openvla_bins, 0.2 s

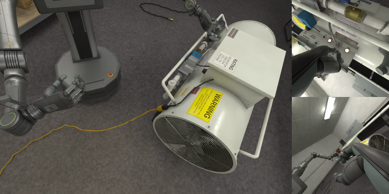R -312 -79 629, 19 -80 57, 98 9 -20, 46, tips 18 24 148, 25 87 149, 5 87 149, -15 88 145, -33 90 130. L 507 -498 1049, 99 3 10, 3 -100 2, 0, tips 39 -93 113, 34 -131 144, 6 -48 76, -11 -44 70, -26 -44 65. Camera 1355, 11 -54 -84

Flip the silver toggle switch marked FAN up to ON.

128 128 128 128 128 128 102 128 128 128 128 128 128 128 128 128 128 128 128 128 128 128 115 125 129 129 122 119 0 128 128 128 128 128 128 128 128 128 128 128 128 128 128 128
